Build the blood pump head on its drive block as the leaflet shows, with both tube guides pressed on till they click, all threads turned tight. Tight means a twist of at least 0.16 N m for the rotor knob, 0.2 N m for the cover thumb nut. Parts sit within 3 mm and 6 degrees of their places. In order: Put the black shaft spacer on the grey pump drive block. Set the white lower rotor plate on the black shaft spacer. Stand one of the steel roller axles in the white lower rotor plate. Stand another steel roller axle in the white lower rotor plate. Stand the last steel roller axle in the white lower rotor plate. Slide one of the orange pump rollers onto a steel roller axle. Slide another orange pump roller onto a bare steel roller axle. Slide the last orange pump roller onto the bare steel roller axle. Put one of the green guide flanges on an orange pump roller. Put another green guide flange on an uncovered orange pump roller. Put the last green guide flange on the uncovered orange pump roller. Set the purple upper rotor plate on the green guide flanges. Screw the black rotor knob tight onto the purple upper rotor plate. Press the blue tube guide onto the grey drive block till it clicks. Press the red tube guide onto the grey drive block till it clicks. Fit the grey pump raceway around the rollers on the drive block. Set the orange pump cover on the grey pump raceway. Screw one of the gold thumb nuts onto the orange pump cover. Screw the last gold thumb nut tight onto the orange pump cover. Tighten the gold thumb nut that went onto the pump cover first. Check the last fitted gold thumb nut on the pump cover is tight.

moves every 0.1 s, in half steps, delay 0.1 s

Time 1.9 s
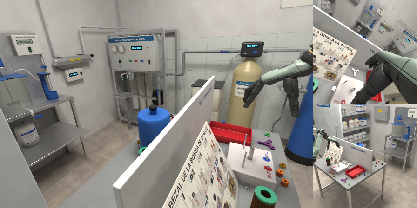C524 R593564369500600500426500567115t519487648i527625649m505626650r484626645e684562352

hold
E492500
E471500
E441500
E409500
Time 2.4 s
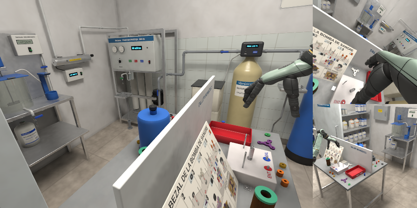C524 R593564369500600500426500567115t519487648i527625649m505626650r484626645e684562352

E381501
E361501
E352501
E353501
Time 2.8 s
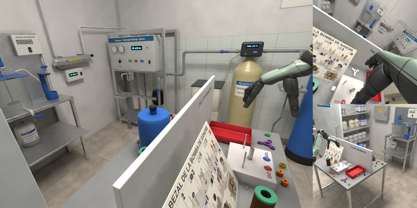C524 R593564369500600500426500567115t519487648i527625649m505626650r484626645e684562352

E365501
E387500
E416500
E451500
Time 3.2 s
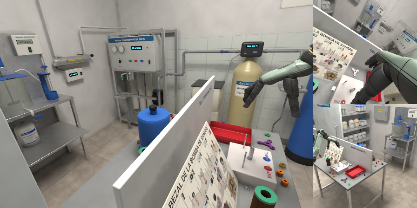C524 R593564369500600500426500567115t519487648i527625649m505626650r484626645e684562352

hold
hold
hold
hold
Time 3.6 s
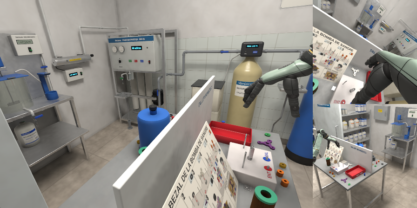C524 R593564369500600500426500567115t519487648i527625649m505626650r484626645e684562352

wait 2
E501500
E514500
E539500
E571500
E602500
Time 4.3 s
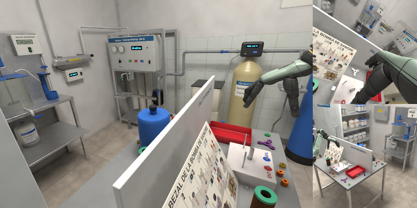C524 R593564369500600500426500567115t519487648i527625649m505626650r484626645e684562352

E626500
E643500
E650500
E647500
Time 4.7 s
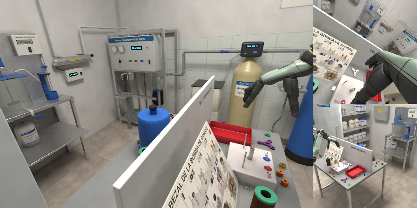C524 R593564369500600500426500567115t519487648i527625649m505626650r484626645e684562352

E634500
E612500
E582500
E548500
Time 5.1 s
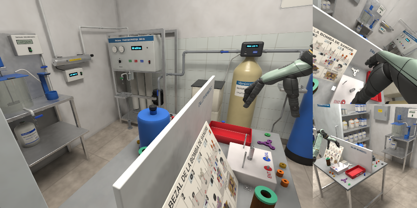C524 R593564369500600500426500567115t519487648i527625649m505626650r484626645e684562352

hold
hold
hold
hold
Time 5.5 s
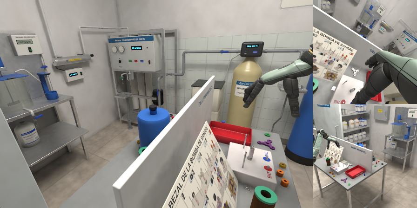C524 R593564369500600500426500567115t519487648i527625649m505626650r484626645e684562352

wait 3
Ri499500500m500492500r500498500
Ri496500500m500469494r500477500
Ri494500499m501440472r501439484
Ri494500499m502439447r502428449
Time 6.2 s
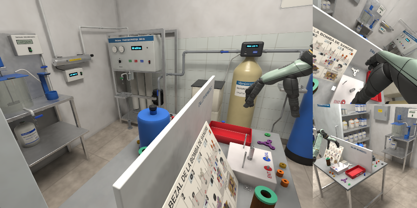C524 R593564369500600500426500567108t519487648i525625649m505603647r484610646e684562352

Rm503463453r502452438
Rr502484454
Rm501497492r501499486
Rm500499494r501500495
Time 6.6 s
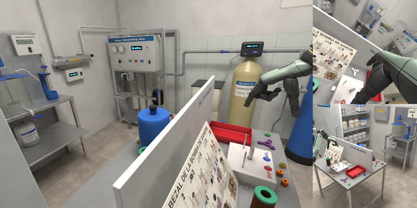C524 R593564369500600500426500567083t519487647i520625648m508553595r486548583e684562352

hold
hold
hold
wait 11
R515508512498498501500t500503501i499491502
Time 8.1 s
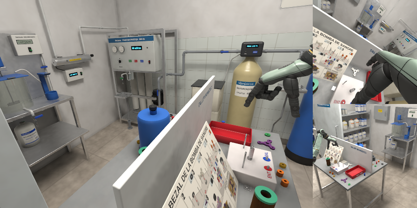C524 R593564369500600500426500567083t519487647i520625648m508552590r487548580e684562352

R532518524496494501500t500506501i500487502
R551528534494490502500t500509501i500486501
R565538542495490504500t500510500i500488500
R575548547493488505500t500510500i500490500
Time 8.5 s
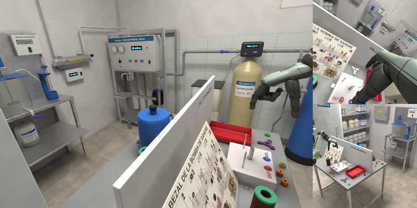C524 R599568373499600498423501564070t520493649i520612650m508552590r487548580e691567355

R580552549493486505500t500510500i500490494
R581552551493486505500t500511500i501489488
R581552551493486505500t500510497i502490484
R578550550492486503500t500510491i502491487
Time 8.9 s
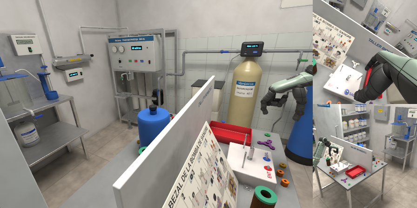C524 R616579384495600492417500556049t520506649i520597644m508552590r487548580e710578361

R572546546492488503500t501511483i501497492
R561538537495490504500t502509483i500498497
R546530528497494503500t501504490
R525516516t500503497
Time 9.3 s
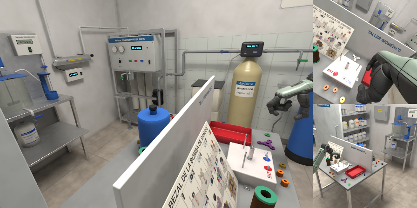C524 R632589394493599487412500547031t521521633i522589630m508552590r487548580e728585363

Rt500505501i501494498m500500498r500500498
R500502500t500500499i500499500m500500499r500500499
Rt500499500i500499500
Rt501500498i500503501m500500501r500500501
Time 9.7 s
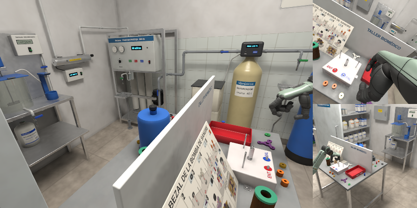C524 R636591396492599486411499546025t522525630i523585629m508552589r487548579e731586363

R500500500500498500500i500502500 B500500496
B500500489
B500500481
B500500474
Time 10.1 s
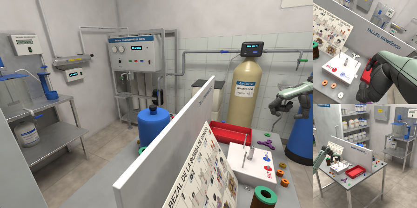C524 R636591398492599486412500547026t522525628i522588630m508552590r487548580e731586363

B500500467
B500500461
R501500502 B500500455
B500500450
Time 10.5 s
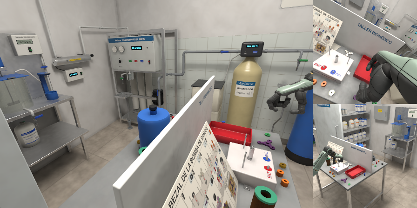C524 R643591411491599487417500555026t522525628i522588630m508552590r487548580e734586367

B500500445
R503498501500502500500 B500500441
B500500438
R500500500 B500500436
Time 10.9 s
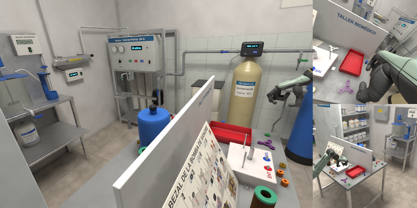C524 R657591431489599489428500569026t522525628i522588630m508552590r487548580e740586372

B500500435
R500500500 B500500434
B500500435
B500500436
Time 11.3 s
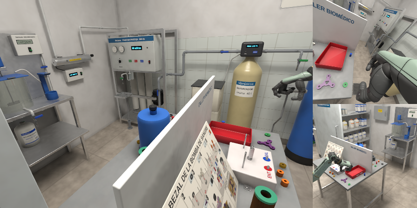C524 R678591452487599491443500582026t522525628i522588630m508552590r487548580e747586377

B499500439
B499500441
B500500445
B500500450
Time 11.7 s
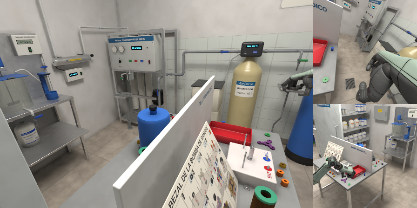C524 R702591467485599494460500592026t522525628i522588630m508552590r487548580e755586380

B500500455
B500500461
R498500499 B500500467
B500500474
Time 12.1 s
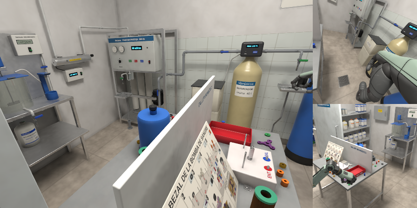C524 R721591475485599496474500596026t522525628i522588630m508552590r487548580e762586382

R498500499 B500500482
R498500499500498500500 B500500489
hold
B504500500
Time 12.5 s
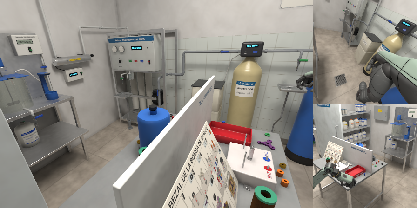C524 R729591477484599497479500598026t522525628i522588630m508552590r487548580e764586382

B510500501
B517500501
B523500501
B528500501
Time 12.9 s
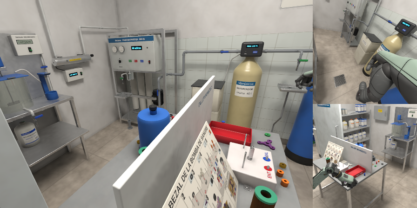C524 R730591481484599497479499598026t522525628i522588630m508552590r487548580e764586386

B534500500
B539500500
B544500501
B549500501
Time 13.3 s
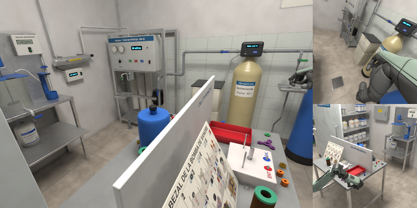C524 R730591496484599497479499598026t522525628i522588630m508552590r487548580e765586401

B553500501
B555500501
B558500501
B561500500
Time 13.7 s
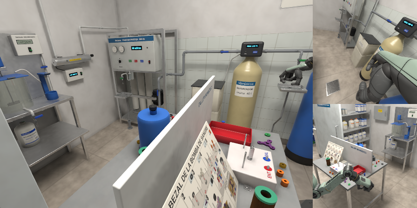C524 R731591519484599497478500598026t522525628i522588630m508552590r487548580e766586424

B562500500
B563500501
B563500501
B563500501
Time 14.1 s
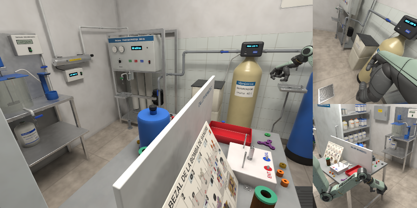C524 R732591547484599497478500598026t522525628i522588630m508552590r487548580e767586452

B562500501
B560500501
B557500501
B554500501
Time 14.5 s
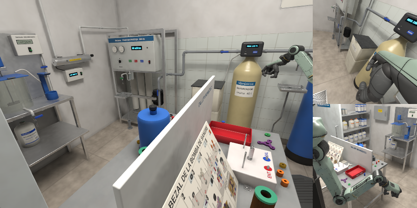C524 R733591575484599497478500598026t522525628i522588630m508552590r487548580e768586480

B550500500
B546500500
B542500500
B537500501
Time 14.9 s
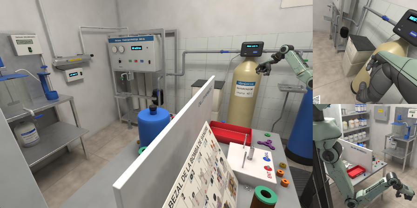C524 R733591598484599497478500598026t522525628i522588630m508552590r487548580e769586503

B531500501
B526500500
B520500500
B513500500
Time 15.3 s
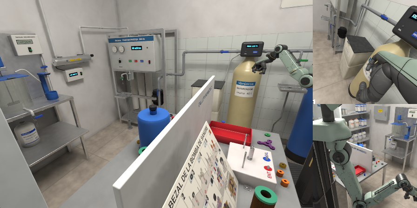C524 R734591612484599497478500597026t522525628i522588630m508552590r487548580e769586517

B507500500
hold
hold
hold
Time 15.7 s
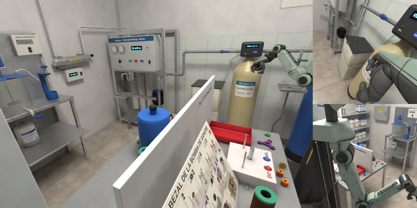C524 R734591616484599497478500597026t522525628i522588630m508552590r487548580e770586521

hold
hold
B501500502
B502500508
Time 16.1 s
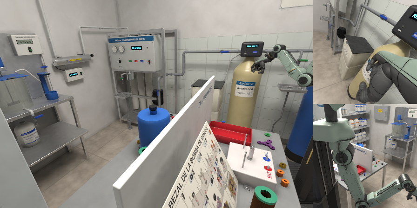C524 R734591616484599497478500597026t522525628i522588630m508552590r487548580e770586521

B504500517
B506500526
R497500501 B508500534
B509500541
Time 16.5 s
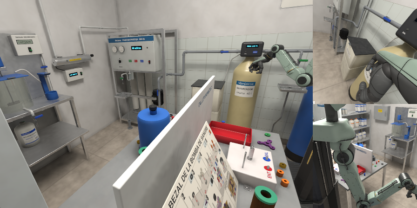C524 R727591615484599496473500596026t522525628i522588630m508552590r487548580e768586522

R498500499 B511501548
B512501553
B513501557
B514501560
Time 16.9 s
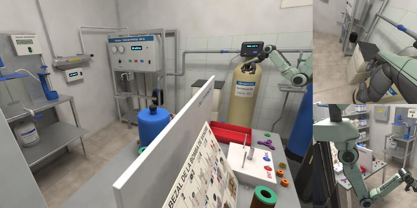C524 R707591611485599494459500591026t522525628i522588630m508552590r487548580e761586526

B515501563
B515501564
B515501563
R499500499 B515501562
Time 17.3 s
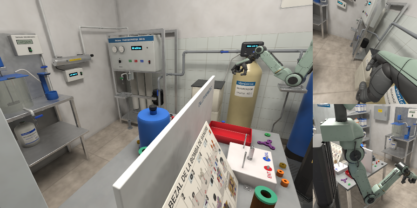C524 R682591602487599491443500582026t522525628i522588630m508552590r487548580e751586528

B514501560
R500500500 B513501557
B512501552
B511501545
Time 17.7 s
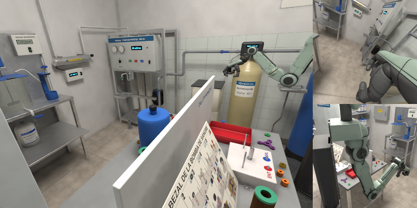C524 R659591589489599489428500570026t522525628i522588630m508552590r487548580e741586529

B509500539
B508500532
R503500501 B506500524
B504500516
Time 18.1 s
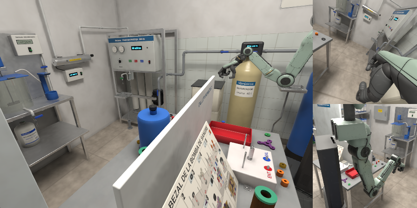C524 R646591578490599488420500560026t522525628i522588630m508552590r487548580e735586529

R502498503
B503500504
R502500499 B508500509
B515500518
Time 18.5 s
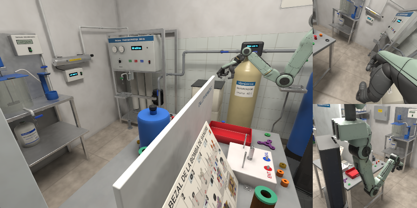C524 R643591576491599487418500558026t522525628i522588630m508552590r487548580e733586529

B522501525
R495502503 B528501532
B534501537
B539502543
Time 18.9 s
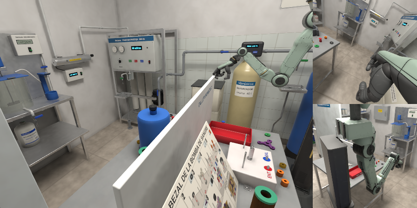C524 R631591572491599487414499551026t522525628i522588630m508552590r487548580e724586533

B543502550
R497502499 B547503554
B551503558
R493506498 B555503559
